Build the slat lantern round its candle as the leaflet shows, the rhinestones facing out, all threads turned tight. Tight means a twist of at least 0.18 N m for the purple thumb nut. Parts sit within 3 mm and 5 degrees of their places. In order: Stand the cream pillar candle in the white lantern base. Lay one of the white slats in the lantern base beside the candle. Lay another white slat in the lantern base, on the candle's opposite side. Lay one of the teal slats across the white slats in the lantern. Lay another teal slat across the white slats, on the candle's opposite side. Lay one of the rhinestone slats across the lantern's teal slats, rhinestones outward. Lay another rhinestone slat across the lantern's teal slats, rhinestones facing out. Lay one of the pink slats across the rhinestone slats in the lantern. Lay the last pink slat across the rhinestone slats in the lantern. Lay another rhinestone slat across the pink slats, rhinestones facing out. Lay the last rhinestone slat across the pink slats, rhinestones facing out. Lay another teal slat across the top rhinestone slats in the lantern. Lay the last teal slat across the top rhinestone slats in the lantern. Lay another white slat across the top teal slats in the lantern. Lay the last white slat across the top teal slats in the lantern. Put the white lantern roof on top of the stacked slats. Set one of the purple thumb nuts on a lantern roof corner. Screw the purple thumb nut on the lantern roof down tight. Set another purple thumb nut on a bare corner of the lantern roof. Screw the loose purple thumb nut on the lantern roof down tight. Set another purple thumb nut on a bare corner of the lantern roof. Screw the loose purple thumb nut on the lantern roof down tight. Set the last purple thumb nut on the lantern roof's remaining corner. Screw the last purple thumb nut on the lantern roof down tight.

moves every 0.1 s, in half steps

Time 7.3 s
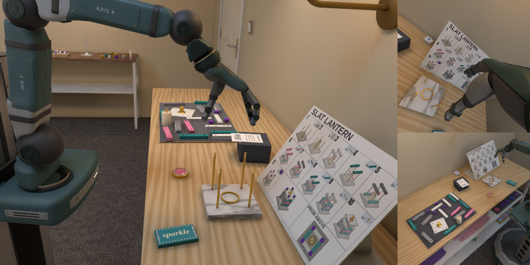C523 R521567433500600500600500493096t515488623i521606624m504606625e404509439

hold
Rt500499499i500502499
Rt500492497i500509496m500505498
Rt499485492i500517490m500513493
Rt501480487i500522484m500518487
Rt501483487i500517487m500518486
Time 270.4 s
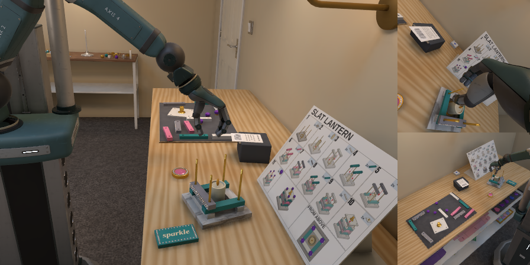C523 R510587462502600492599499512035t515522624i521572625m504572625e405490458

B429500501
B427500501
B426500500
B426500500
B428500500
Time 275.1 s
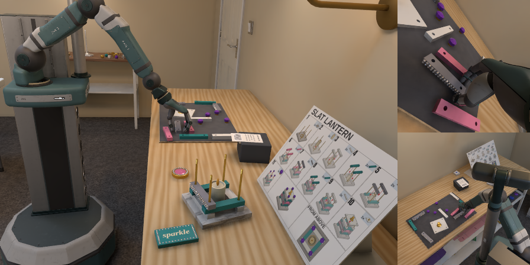C523 R484631565502599488599499510035t515522624i521572625m504572625e399510568

hold
Rt500504500i500497500m500495500
hold
Rt500504500i500497500
Rt500504500i500497500m500495500
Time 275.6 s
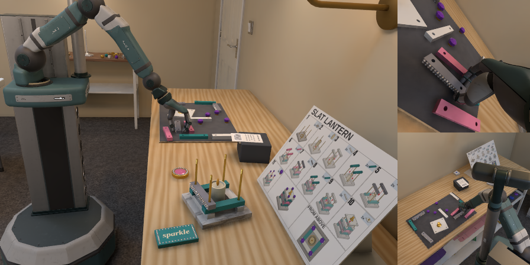C523 R484631565502599488599499510027t515526624i521569625m504567625e399510568

Ri500497500
Rt500503500i500497500m500495500
Rt500504500i500497500m500495500
Rt500501500i500497500m500498500
Rt500499500i500497501m500501500
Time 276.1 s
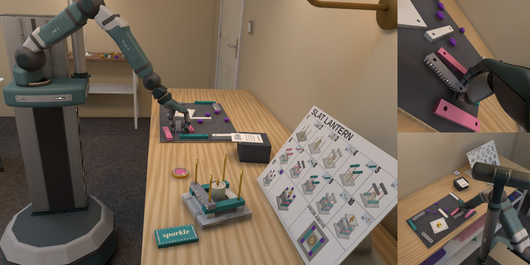C523 R484631565502599488599499510020t515528625i521564625m504562626e399510568

Ri500497501
Ri500495500
Rt500502500i500498500m500499500
Rt500509498i500495498m500496499
Rt501517496i500492497m500494498
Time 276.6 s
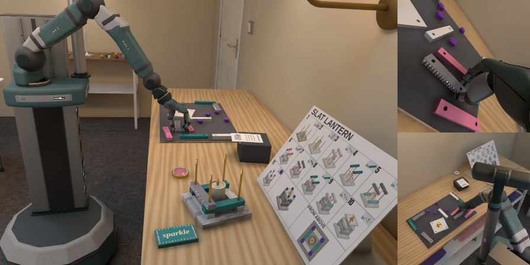C523 R484631565502599488599499510018t515528624i521561626m504562625e399510568

Rt502520494i500489495m500494497
hold
Ri499488496m500494498
hold
hold
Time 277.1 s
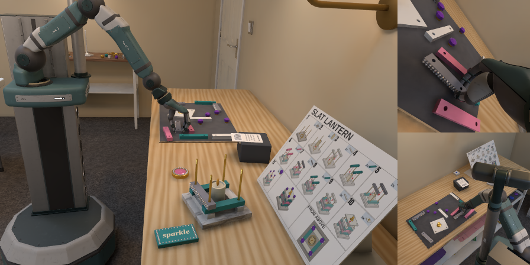C523 R484631565502599488599499510017t515530624i521561625m504562625e399510568

R498474497
R493448490500502500500
R479432473500506500500
R464428457500510500500
R453424440500512500500
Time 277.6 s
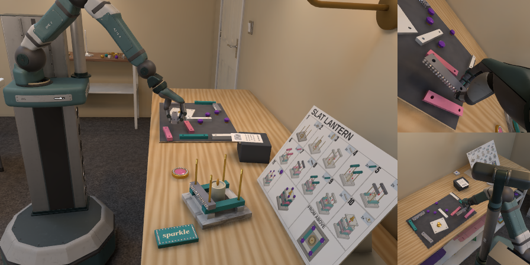C523 R478616558502599488600499505017t515530624i521561625m504562625e390501566

R447422429500514500500
R445422426500516500500
R443424427500516500500
R446428431500516503500
R451434434500514503500
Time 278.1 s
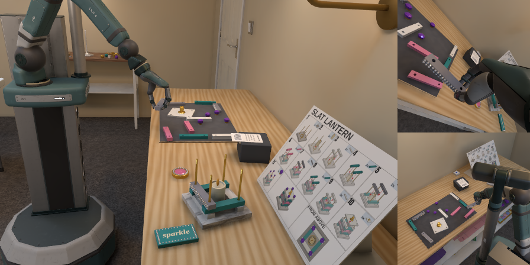C523 R464595540500599488600499490017t515530624i521561625m504562625e371487562

R458442441500514500500
R465452451500512500500
R478472469
R492490486
hold
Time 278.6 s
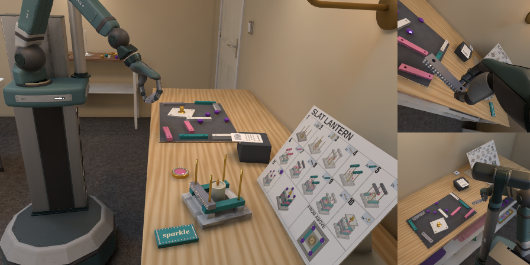C523 R458587532499599488599499484017t515530624i521561625m504562625e361483562

hold
R500500500500500500500
R500500500 B504500501
B510500502
B518500504
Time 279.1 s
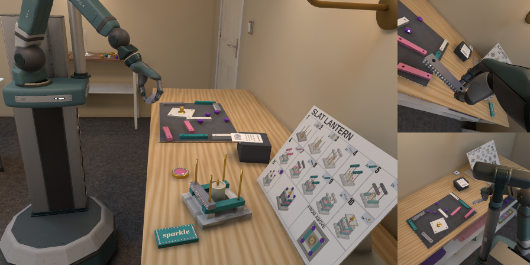C523 R459587529499599487599499484017t515530624i521561625m504562625e362483560

B526500505
B533500507
B540500508
B546500509
B551501510
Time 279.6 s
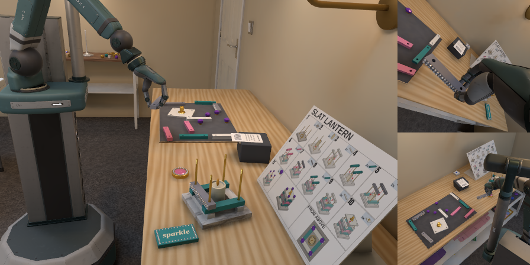C523 R465587513500599487599499487017t515530624i521561625m504562625e367483543

B556501512
B561501511
B565501511
B568501512
Rm501493497 B570501513
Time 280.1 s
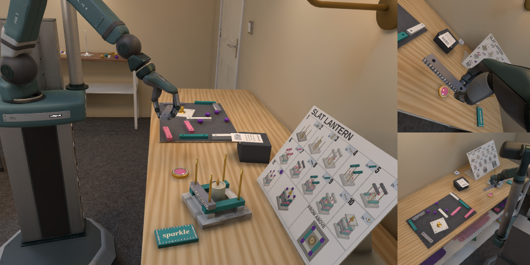C523 R478587486500599487600499492017t515530624i521561625m504562625e378483512

B571501513
B572501514
B572501513
B571501513
B569501513
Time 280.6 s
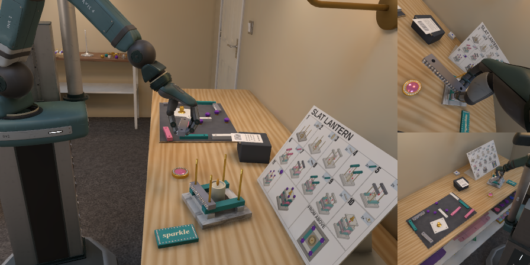C523 R493587456501599488600499497016t515530624i521561625m505561625e392483477

B566501513
B563501512
B559501511
B554501510
B549500508
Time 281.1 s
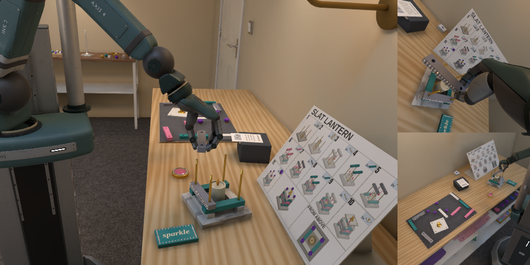C523 R507587433501599488600499501016t515530624i521561625m505561625e406483448

B543500507
B537500507
B530500507
B522500505
B515500504
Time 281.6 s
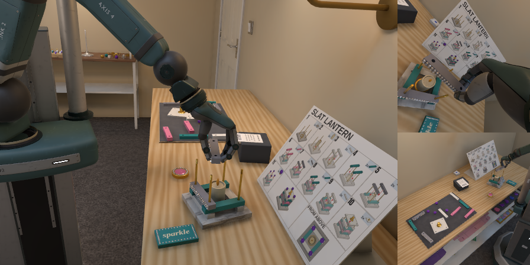C523 R515587420502599488600499503016t515530624i521561625m505561625e414483432

B508500502
B505500506
B508500520
B517501538
R500500500 B524501553
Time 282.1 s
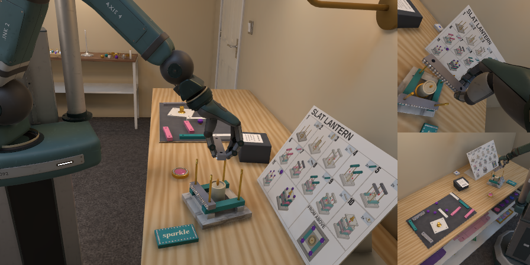C523 R519587426503599488599499511016t515530624i521561625m505561625e417483429

B528502559
R501500502 B529502561
B527501555
B521501543
B513501528
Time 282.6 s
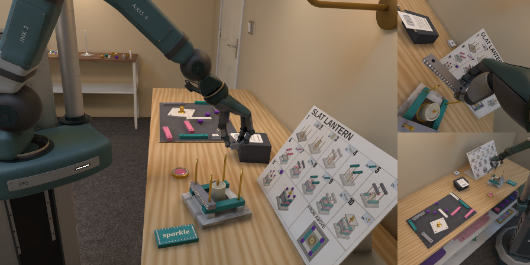C523 R528587443505599489595499531016t515530624i521561625m505561625e427483426

R496498501
hold
R499500498
hold
hold
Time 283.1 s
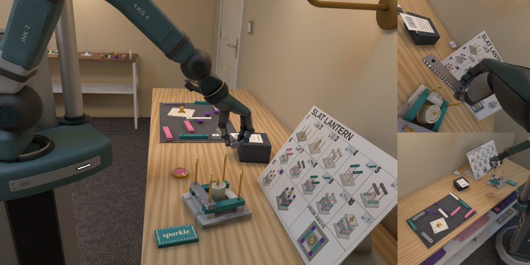C523 R528587443505599489595499531016t515530624i521561625m505561625e428483426

hold
R500476500505508504500
R500458500511518512500
R500466497521536522500
R502486499528552529500
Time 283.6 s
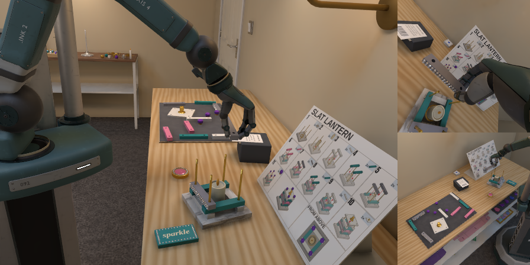C523 R527581444492600500599508512016t515530624i521561625m505561625e427483425

R503500500528558532500
R502506499526560533500
R499508496523564533500
R498510497520566532500
R497508500516566530500
